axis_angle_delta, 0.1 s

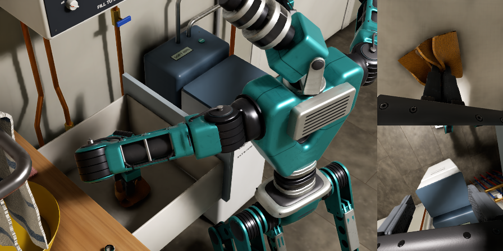R 380 -195 1018, 0 0 -100, 0 100 0, 94. L 335 357 683, -2 0 -100, -100 -2 2, 8. Camera -669 788 2041, 59 -38 -71, -54 -84 0

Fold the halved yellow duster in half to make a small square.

right position: 0.0 0.0 0.0
left position: 1.2 0.0 0.0; rotation: 0.02 1.00 0.00 6.3; gripper: 0.8
